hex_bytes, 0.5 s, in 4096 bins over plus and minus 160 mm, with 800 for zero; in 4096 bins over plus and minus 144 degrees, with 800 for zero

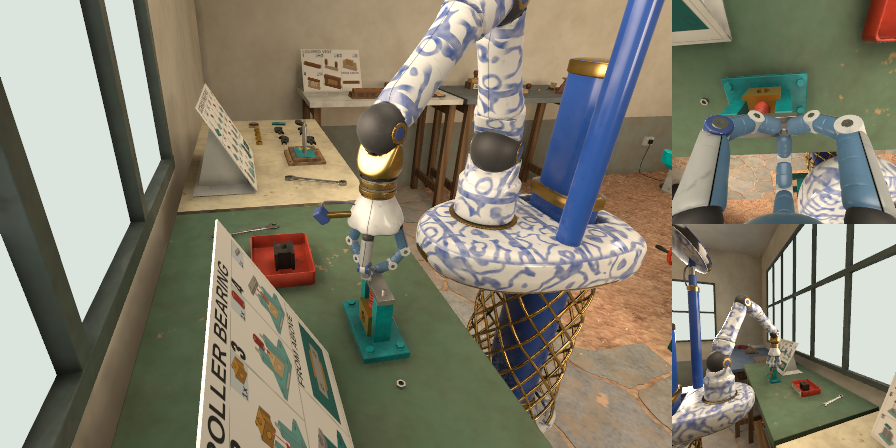R 73 403 601, 1 100 -1, 36 0 93, 10, tips 0 -13 133, 11 6 133, -11 7 133. Base. Camera 508, 1 46 89, 100 -2 0

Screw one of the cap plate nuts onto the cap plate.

8087FF7DF7FC7FD5EEDA58007A17FA85C82A80A7AB826804800800800
